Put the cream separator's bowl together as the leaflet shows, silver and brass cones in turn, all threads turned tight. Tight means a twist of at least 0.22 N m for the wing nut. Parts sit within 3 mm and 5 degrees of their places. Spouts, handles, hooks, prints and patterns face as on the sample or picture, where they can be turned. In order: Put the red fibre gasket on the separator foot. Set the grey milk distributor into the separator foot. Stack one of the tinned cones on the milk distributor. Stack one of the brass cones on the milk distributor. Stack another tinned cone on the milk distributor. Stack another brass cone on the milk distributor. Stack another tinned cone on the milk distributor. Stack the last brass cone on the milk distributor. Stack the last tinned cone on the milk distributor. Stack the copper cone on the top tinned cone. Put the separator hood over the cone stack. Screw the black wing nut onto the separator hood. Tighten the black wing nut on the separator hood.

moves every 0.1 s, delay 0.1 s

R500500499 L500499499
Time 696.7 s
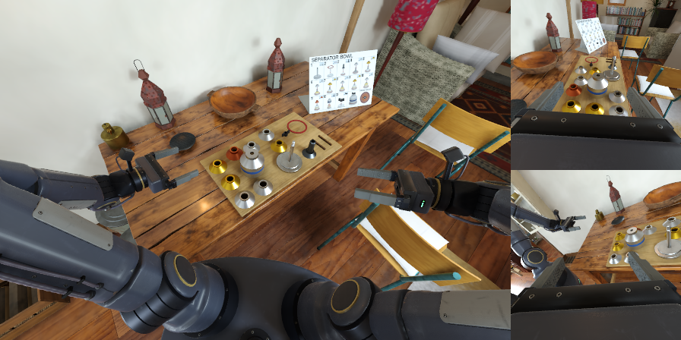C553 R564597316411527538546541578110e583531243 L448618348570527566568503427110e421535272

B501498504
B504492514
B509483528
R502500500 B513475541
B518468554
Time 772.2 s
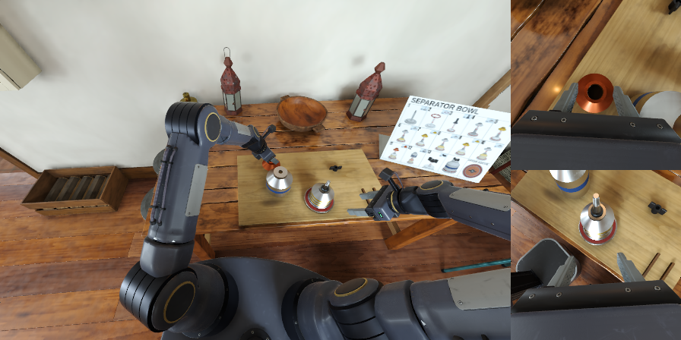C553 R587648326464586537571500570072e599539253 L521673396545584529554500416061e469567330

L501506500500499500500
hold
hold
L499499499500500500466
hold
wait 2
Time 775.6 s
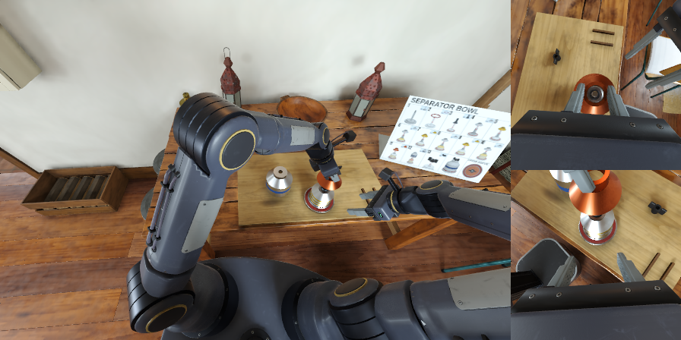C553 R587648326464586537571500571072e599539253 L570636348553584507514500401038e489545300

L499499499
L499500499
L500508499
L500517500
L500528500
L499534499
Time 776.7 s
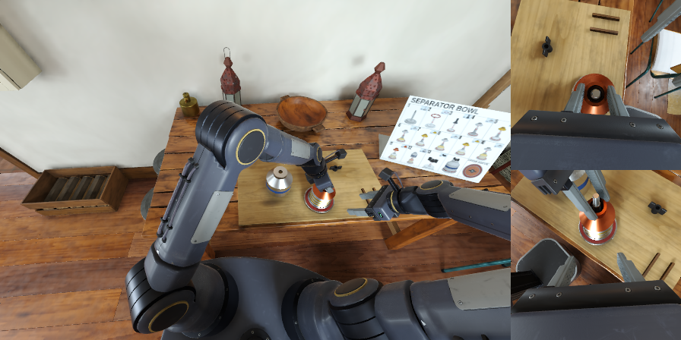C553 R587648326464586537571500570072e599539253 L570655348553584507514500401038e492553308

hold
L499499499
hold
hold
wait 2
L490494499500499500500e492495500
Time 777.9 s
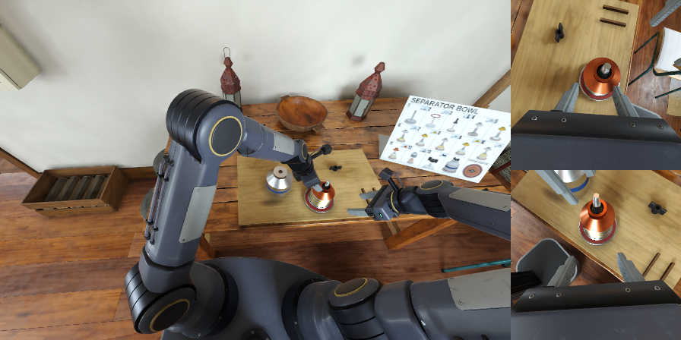C553 R587648326464586537571500571072e599539253 L556650350552584512522500403058e483547307

L454489518500492501500
L453490520500492501500
L456492521500493501500
L459492521500493501500
L467494517500494500500
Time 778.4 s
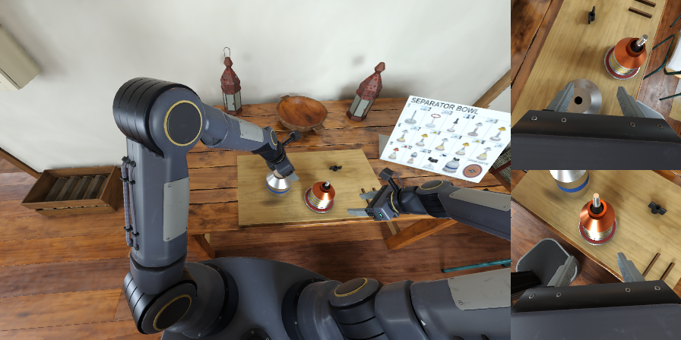C553 R587648326464586537571500571072e599539253 L533645360549585519536500407074e469541305

L478496511500496500500
L488498506
hold
hold
L499500499
L499501499
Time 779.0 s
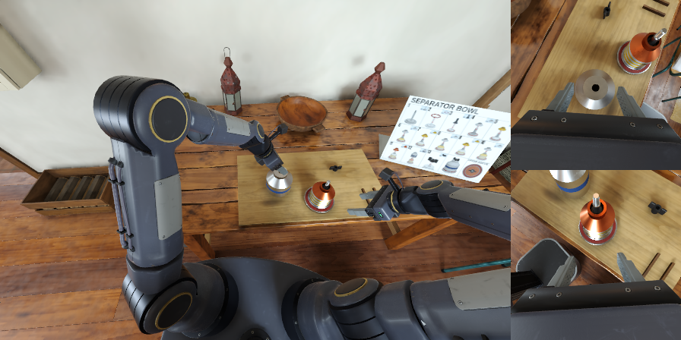C553 R587648326464586537571500571072e599539253 L525644364548585521540500409074e464540305

L501508499
L503516500
L504523501
L505526502
L504522501
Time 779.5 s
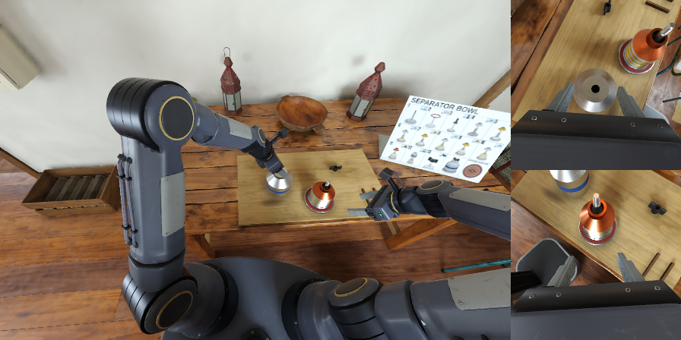C553 R587648326464586537571500570072e599539253 L526650365547585521540500408074e466543309

L503515500
L501506500
L500502499
hold
L499499499500500500467
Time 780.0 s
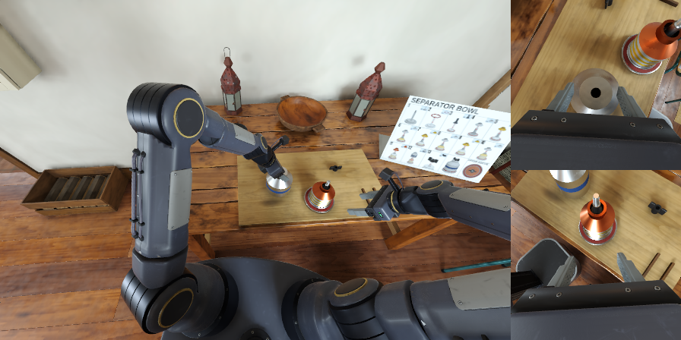C553 R587648326464586537571500570072e599539253 L528657365548585521540500409074e467548314

hold
hold
hold
hold
hold
hold
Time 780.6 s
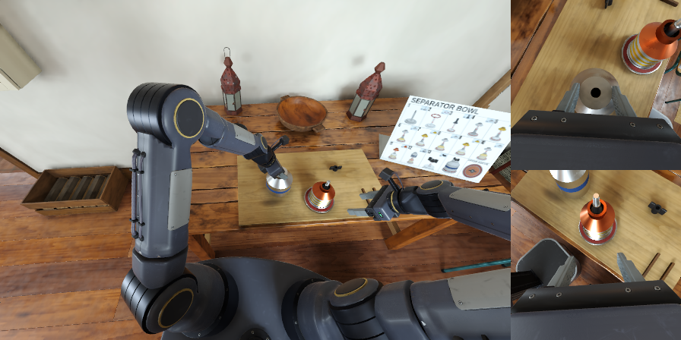C553 R587648326464586537571500571072e599539253 L528657365547586521540500409054e467548313

hold
L500487499500501500500
L503473497500503500500
L509457495501505499500
L515450492501506499500
L521447490500506500500
L527450487500506500500
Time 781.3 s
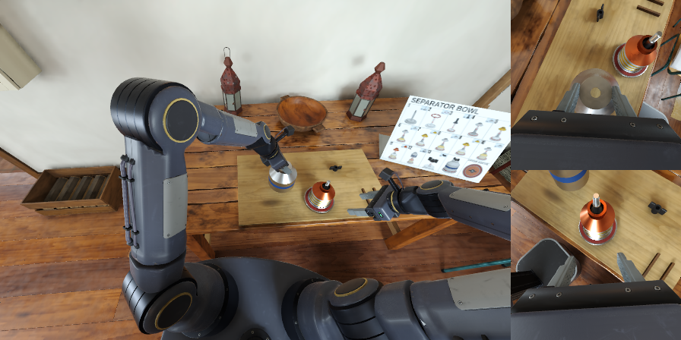C553 R587648326464586537571500571072e599539253 L533640363549585518534500406054e469539302

L531454486500506500500
L534458485501506500500e509494486
L538462483500507500500e512497490
L542468481500507499500
L544481480500506499500
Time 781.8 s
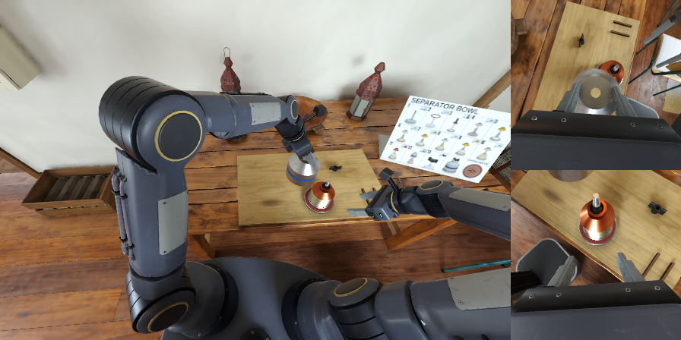C553 R587648326464586537571500570072e599539253 L549620357550586512524500403054e473537295

L545491479501506499500
L536501482500505500500
L525504488500503499500
L512503494500502499500
L503500497
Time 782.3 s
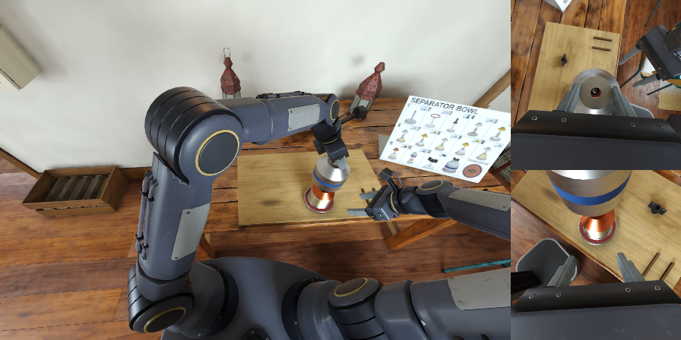C553 R587648326464586537571500570072e599539253 L569617348551586507515500401054e484540294

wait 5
L498498499
hold
hold
hold
L499509500
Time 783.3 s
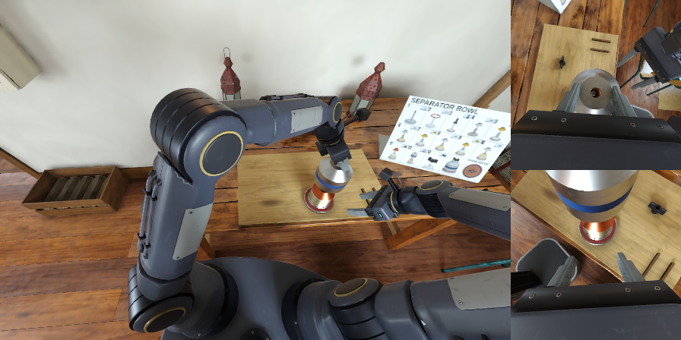C553 R587648326464586537571500571072e599539253 L570618348551585507514500401054e485540294

L499522500
L499536499
L499542499
L498545499
L498545499
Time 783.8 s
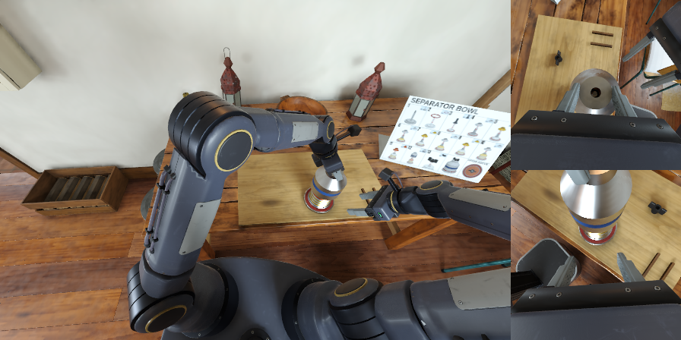C553 R587648326464586537571500570072e599539253 L570634348552585507514500401054e488544298

L498538499
L499530499
L499521499
L499516499500500500518
L499509499
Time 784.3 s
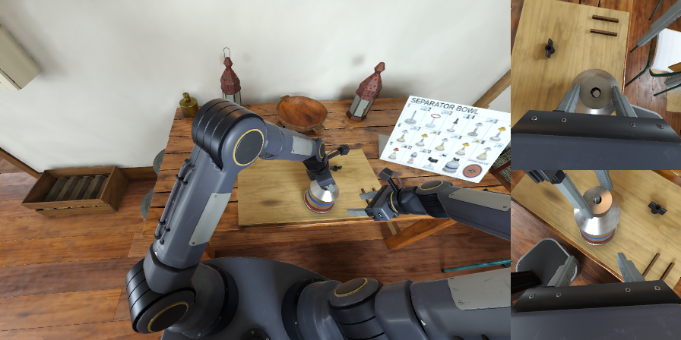C553 R587648326464586537571500570072e599539253 L570651348552585507514500401054e492551306

hold
hold
L498499499
hold
hold
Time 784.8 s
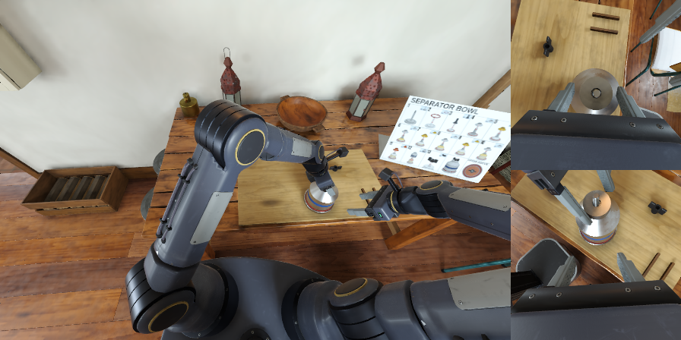C553 R587648326464586537571500571072e599539253 L570653348552585507514500401072e492552307

hold
R500502508501490497500 L487497498500499500500
R501506518503479494500 L474495498500498500500
R501508525503472492500e524521524 L460493501500497500500
R501508527504470492500 L451493503500497500500
R502508527504469491500 L445493506500497500500
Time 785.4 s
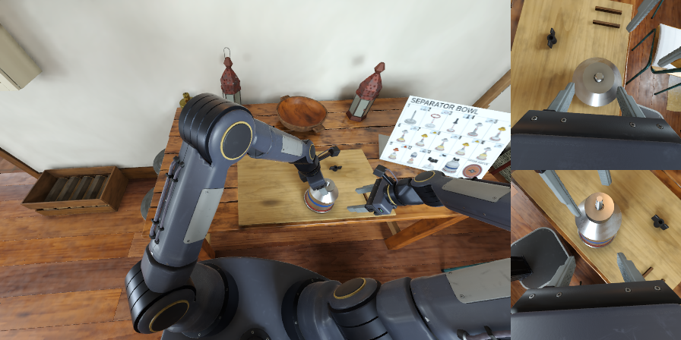C553 R587651333461588528547492588072e607546262 L558651348551585509517500401072e481546307

R502508527504469491500 L445494508500497500500
R502509527504469491500 L445495511500496500500
R503509526504469492500 L447496513500496501500
R503509527504469492500 L447497515500497501500
R503508527504469491500 L450498515500497501500
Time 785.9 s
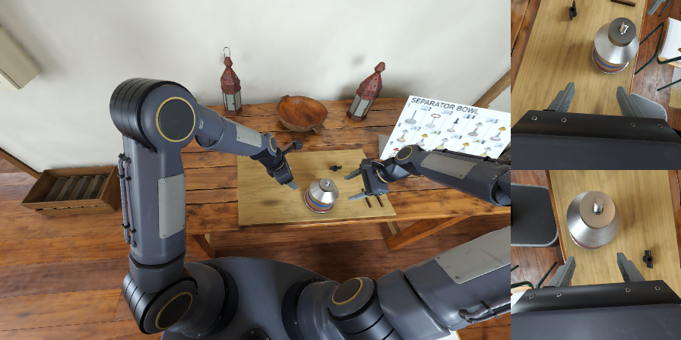C553 R589655346462591514496483599072e612555275 L533649352551585512523500403072e465542307

R503508527504470491500 L460499512
R504508527504469491500 L472499509500498500500
R504509527504469492500e499525530 L486499504
R504509528504469492500e497525529 L495499501
R505509529504469491500e494524529
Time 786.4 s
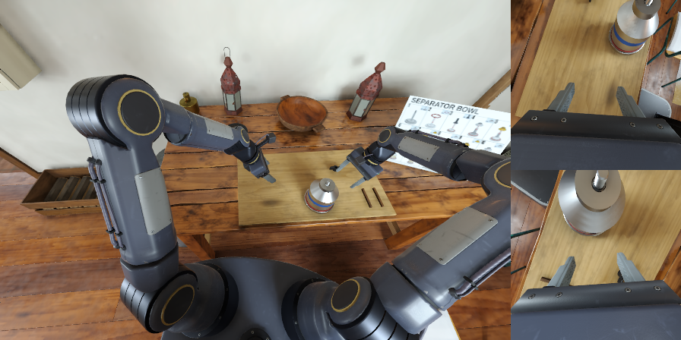C553 R591660361472596502442482579072e612566291 L516648358550586514526500404072e454541306

R504508528504470491500
R504508528504470491500
R505508528504469491500
R505508529504469492500
R504508529504469492500
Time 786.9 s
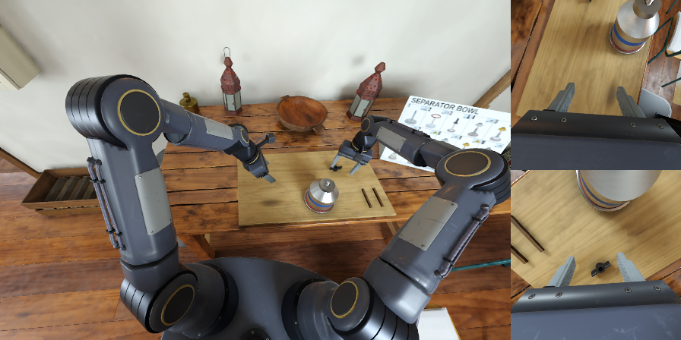C553 R594665376488599497407490535072e607577305 L515648358550586514526500404072e454541306

R504507526504472492500
R503505521504477493500
R502503513503486496500
hold
hold
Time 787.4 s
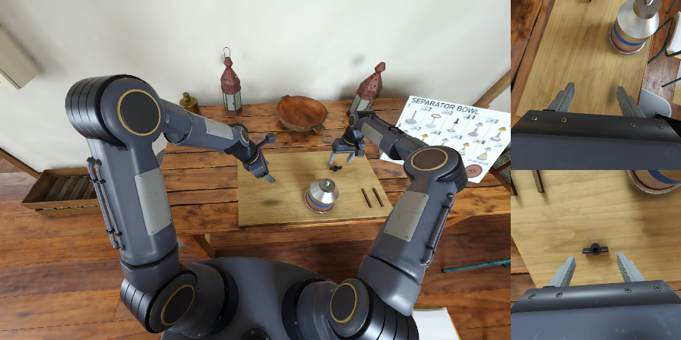C553 R596669388500600500400500491072e601585314 L516648358550586514526500404072e454541306

hold
hold
R500507499
R500516498
R500524498
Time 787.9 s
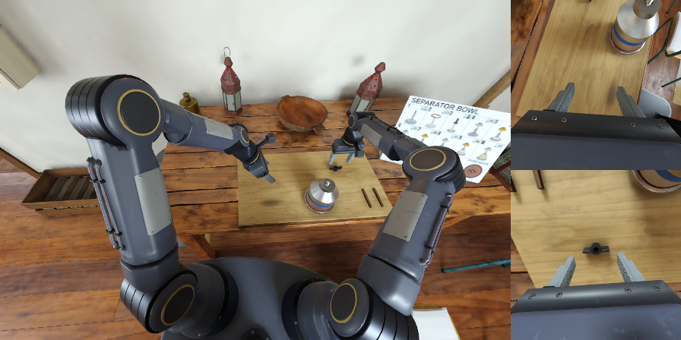C553 R596671388500600500400500491072e601586314 L516648358550586514526500404072e454541306

R499525498500499500500
R499521498
R500514498
R500507499e502509501
hold
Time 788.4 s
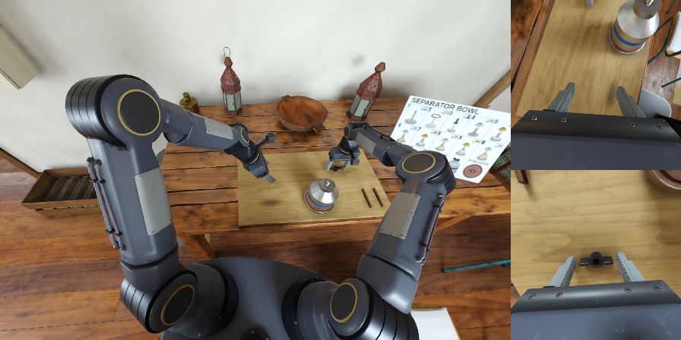C553 R596682388500600500401500490072e601591316 L516648358550586514526500404072e454541306

hold
R499498499500500500471
hold
hold
hold
hold
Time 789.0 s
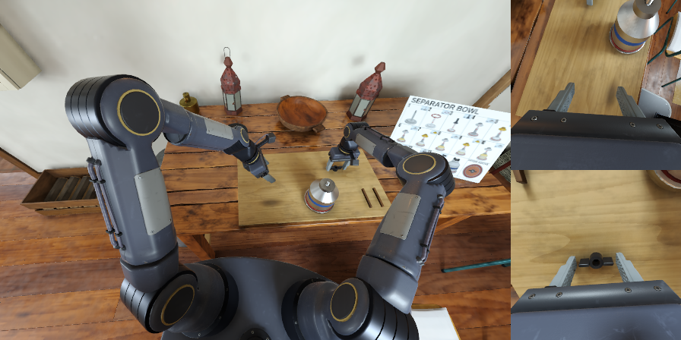C553 R596682388500600500401500490061e602592316 L516648358550586514526500404072e454541306

hold
hold
hold
R498487497
R496474494
R491461488
